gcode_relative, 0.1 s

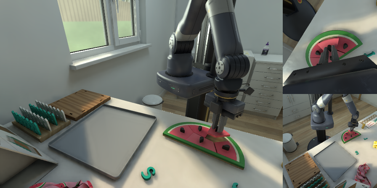R 224 388 860, 0 1 -100, 3 100 1, 12. Base. Camera 661 620 1209, -43 -79 -44, -87 50 -4

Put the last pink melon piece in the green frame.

G91 G1 X0.0 Y0.0 Z0.0 A0.0 B0.0 C0.0 S0.4
